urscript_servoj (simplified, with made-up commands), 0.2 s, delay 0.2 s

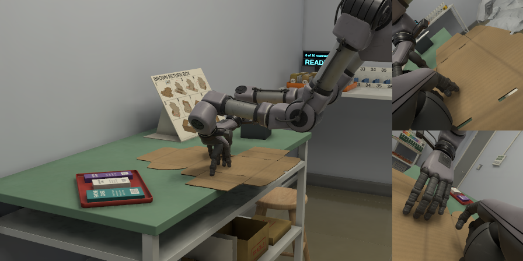R joints 30 -7 59 51 -69 -73, 588 -27 879, 8 37 -93, 38 85 37, 36, tips 15 11 114, 24 82 116, 5 43 74, -11 40 66, -27 38 60. L joints 23 -7 74 32 -93 -83, 510 106 864, 1 -3 -100, -3 100 -3, 96, tips 15 12 123, 26 -105 124, 5 -108 125, -16 -107 122, -40 -102 103. Torso joints 568. Base. Camera -279 1768 1379, 46 -87 -21, -88 -47 0
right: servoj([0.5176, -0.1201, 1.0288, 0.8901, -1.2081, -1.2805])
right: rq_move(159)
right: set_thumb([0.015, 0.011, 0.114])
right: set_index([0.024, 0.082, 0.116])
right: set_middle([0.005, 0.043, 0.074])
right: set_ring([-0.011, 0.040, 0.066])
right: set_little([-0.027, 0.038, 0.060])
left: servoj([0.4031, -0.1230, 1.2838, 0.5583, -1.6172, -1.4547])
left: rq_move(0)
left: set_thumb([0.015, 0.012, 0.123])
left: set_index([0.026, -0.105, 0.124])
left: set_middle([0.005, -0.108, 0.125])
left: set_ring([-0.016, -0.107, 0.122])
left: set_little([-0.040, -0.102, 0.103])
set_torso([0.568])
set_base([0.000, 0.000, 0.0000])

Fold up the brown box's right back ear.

right: servoj([0.4772, -0.0770, 1.2152, 0.8983, -1.3171, -1.1751])
right: rq_move(158)
right: set_thumb([0.015, 0.011, 0.115])
left: servoj([0.3960, -0.1301, 1.2436, 0.5302, -1.5859, -1.4607])
left: rq_move(20)
left: set_thumb([0.015, 0.008, 0.124])
left: set_index([0.025, -0.105, 0.125])
left: set_middle([0.005, -0.101, 0.129])
left: set_little([-0.040, -0.103, 0.103])
set_torso([0.566])
set_base([0.000, 0.000, 0.0004])
